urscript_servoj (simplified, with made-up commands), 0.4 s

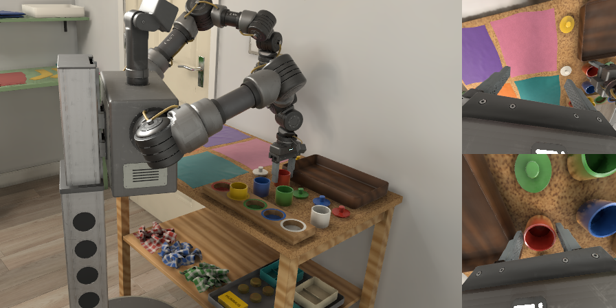R joints 115 -8 -127 83 -52 29 -111, 539 7 34, 0 0 -100, -92 -40 0, 65. L joints 137 22 -130 87 -74 44 146, 554 261 244, 0 0 -100, 0 -100 0, 110. Torso joints 596. Base. Camera -124 -1337 687, 31 88 -36, 95 -31 6
right: servoj([2.0044, -0.1407, -2.2147, 1.4510, -0.9108, 0.5070, -1.9355])
right: rq_move(103)
left: servoj([2.3952, 0.3807, -2.2705, 1.5211, -1.2983, 0.7650, 2.5437])
left: rq_move(0)
set_torso([0.596])
set_base([0.000, 0.000, 0.0000])

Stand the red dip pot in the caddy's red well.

right: servoj([2.0057, -0.1407, -2.2143, 1.4513, -0.9115, 0.5084, -1.9356])
right: rq_move(121)
set_base([0.000, 0.000, 0.0001])
